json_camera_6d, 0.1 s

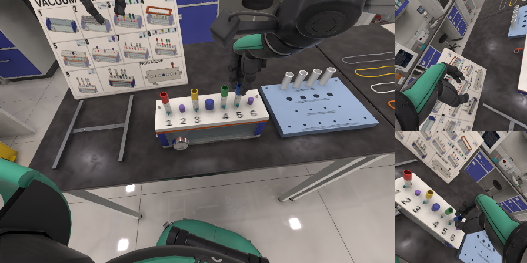R 97 -104 371, 5 56 83, -26 -79 55, 10, tips 14 33 125, 24 58 126, 7 59 125, -10 42 59, -21 41 54. L -202 -272 372, 6 56 83, -60 68 -42, 36, tips 15 -21 124, 24 -72 125, 7 -73 125, -10 -40 66, -22 -39 59. Base. Head 17 46. Camera 1231, -5 -56 -83
{"right": {"position": [0.097, -0.104, 0.371], "rotation": [-0.964, 0.242, -0.107, -0.260, -0.791, 0.554], "gripper": 0.010, "thumb": [0.014, 0.033, 0.125], "index": [0.024, 0.058, 0.126], "middle": [0.007, 0.059, 0.125], "ring": [-0.010, 0.042, 0.059], "little": [-0.021, 0.041, 0.054]}, "left": {"position": [-0.202, -0.272, 0.372], "rotation": [0.798, 0.474, -0.373, -0.600, 0.682, -0.417], "gripper": 0.036, "thumb": [0.015, -0.021, 0.124], "index": [0.024, -0.072, 0.125], "middle": [0.007, -0.073, 0.125], "ring": [-0.010, -0.040, 0.066], "little": [-0.022, -0.039, 0.059]}, "base": [0.000, 0.000, 0.000], "head": [0.300, 0.800]}

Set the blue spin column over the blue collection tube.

{"right": {"position": [0.097, -0.103, 0.372], "rotation": [-0.964, 0.241, -0.107, -0.260, -0.791, 0.554], "gripper": 0.008, "thumb": [0.014, 0.034, 0.125], "index": [0.024, 0.058, 0.126], "middle": [0.007, 0.059, 0.125], "ring": [-0.011, 0.042, 0.059], "little": [-0.021, 0.041, 0.054]}, "left": {"position": [-0.202, -0.272, 0.372], "rotation": [0.798, 0.474, -0.373, -0.600, 0.682, -0.417], "gripper": 0.036, "thumb": [0.015, -0.021, 0.124], "index": [0.024, -0.072, 0.125], "middle": [0.007, -0.073, 0.125], "ring": [-0.010, -0.040, 0.066], "little": [-0.021, -0.040, 0.059]}, "base": [0.000, 0.000, 0.000], "head": [0.300, 0.800]}
